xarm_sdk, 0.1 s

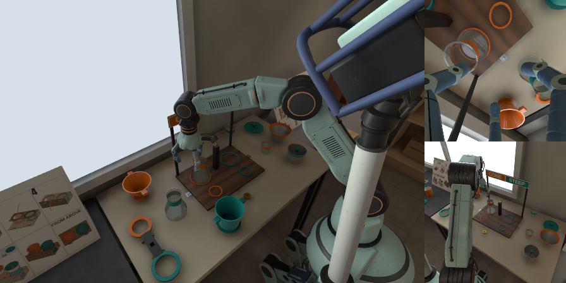R 470 302 181, 1 0 -100, -26 97 0, 84, tips 0 -50 146, 43 25 146, -43 24 146. Base. Camera -103 675 841, 59 -49 -64, -64 -77 0
arm.set_servo_cartesian([469.8, 302.4, 181.5, -179.8, 0.5, -164.8])
arm.set_gripper_position(501)
arm.move_thumb(0.0, -50.2, 146.2)
arm.move_index(43.2, 25.0, 146.1)
arm.move_middle(-43.0, 24.4, 146.0)
base.move(0.0, 0.0, 0.0)

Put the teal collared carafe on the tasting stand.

arm.set_servo_cartesian([448.6, 354.3, 181.5, -180.2, 0.1, -168.3])
arm.set_gripper_position(505)
arm.move_thumb(0.0, -50.6, 146.1)
arm.move_index(43.9, 24.6, 145.9)
arm.move_middle(-43.6, 24.9, 145.9)
base.move(-0.1, -0.2, 0.0)
